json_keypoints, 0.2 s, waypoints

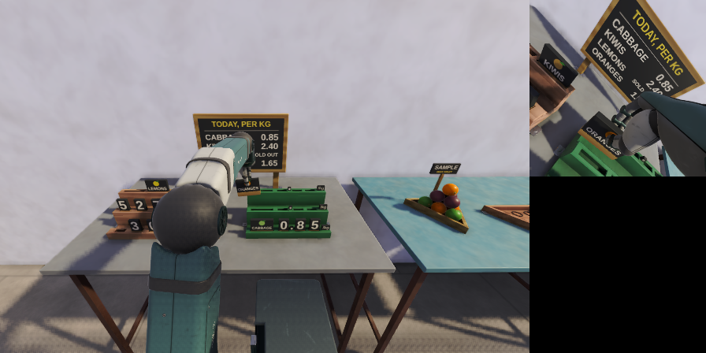R 8 -633 226, -8 -7 -99, 0 -100 7, 7, tips 15 34 124, 24 55 125, 7 56 125. Base. Head -90 28. Camera -61 82 630, 0 -88 -47, -100 0 0
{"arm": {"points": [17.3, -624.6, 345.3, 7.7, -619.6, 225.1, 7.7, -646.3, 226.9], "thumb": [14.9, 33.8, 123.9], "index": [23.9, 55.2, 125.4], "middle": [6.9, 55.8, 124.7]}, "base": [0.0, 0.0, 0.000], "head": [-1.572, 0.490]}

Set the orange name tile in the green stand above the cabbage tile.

{"arm": {"points": [17.7, -624.6, 345.4, 8.1, -623.1, 225.3, 8.2, -643.0, 226.8], "thumb": [16.2, 48.8, 118.9], "index": [22.2, 47.4, 122.5], "middle": [5.7, 49.4, 121.5]}, "base": [-37.2, 0.0, -0.001]}
